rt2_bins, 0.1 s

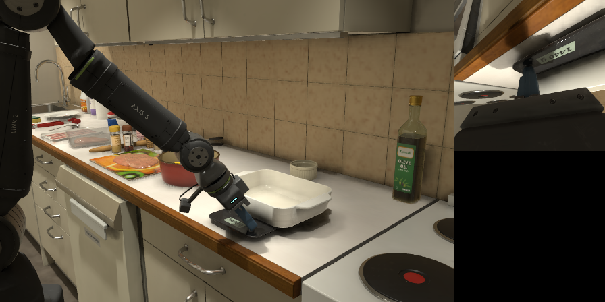R 493 219 34, 51 24 -83, -42 91 1, 0. Camera 521 -623 430, -9 96 -26, 100 9 -2

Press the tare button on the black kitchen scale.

0 126 128 139 128 128 128 255
